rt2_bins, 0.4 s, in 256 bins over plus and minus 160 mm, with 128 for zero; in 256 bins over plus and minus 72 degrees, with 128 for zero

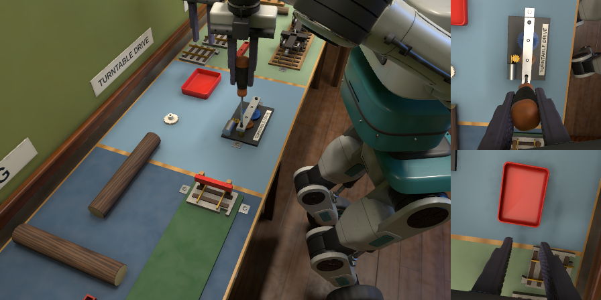R 500 -320 929, 0 0 -100, 92 -40 0, 40. L 402 -14 992, 0 0 -100, -98 21 0, 29. Base. Camera 450 640 1455, -1 -68 -73, -100 3 -2

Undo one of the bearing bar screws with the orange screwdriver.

0 128 128 128 128 128 128 175 128 129 128 128 128 216 255 128 128 128
